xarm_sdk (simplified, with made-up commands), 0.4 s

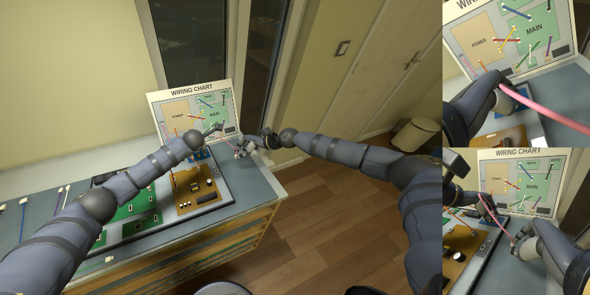R 597 -133 94, -17 62 -76, 96 27 0, 1, tips 15 36 124, 16 60 126, 6 45 66, -10 42 59, -22 40 54. L 664 11 69, 11 -26 -96, -93 -36 -1, 0, tips 13 -36 123, 17 -56 125, 7 -45 63, -10 -43 56, -22 -42 51. Base. Camera 128 -9 626, 70 -8 -71, -11 -99 0
right.set_servo_cartesian([597.4, -133.0, 93.9, 179.7, -40.1, 105.7])
right.set_gripper_position(11)
right.move_thumb(15.5, 36.0, 124.4)
right.move_index(15.5, 59.9, 125.8)
right.move_middle(6.0, 44.5, 66.1)
right.move_ring(-9.7, 42.1, 59.4)
right.move_little(-21.6, 40.3, 54.1)
left.set_servo_cartesian([664.0, 10.9, 69.2, -179.3, -16.7, -69.1])
left.set_gripper_position(0)
left.move_thumb(13.0, -35.7, 123.5)
left.move_index(16.6, -56.2, 125.3)
left.move_middle(6.6, -45.0, 62.8)
left.move_ring(-10.3, -42.9, 55.8)
left.move_little(-22.0, -41.7, 51.3)
base.move(0.0, 0.0, 0.0)

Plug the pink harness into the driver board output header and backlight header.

right.set_servo_cartesian([599.2, -133.1, 92.8, 179.8, -40.1, 105.6])
right.set_gripper_position(1)
right.move_thumb(16.7, 41.9, 123.1)
right.move_index(16.7, 53.7, 123.7)
right.move_middle(5.9, 44.6, 66.4)
right.move_ring(-9.7, 42.1, 59.3)
right.move_little(-21.3, 40.3, 54.3)
left.set_servo_cartesian([662.7, 12.9, 55.9, -178.4, -16.2, -69.4])
left.set_gripper_position(1)
left.move_thumb(19.4, -71.1, 105.7)
left.move_index(23.6, -21.1, 104.3)
left.move_middle(6.5, -45.1, 62.8)
left.move_ring(-10.4, -43.0, 55.3)
left.move_little(-21.6, -41.8, 51.4)
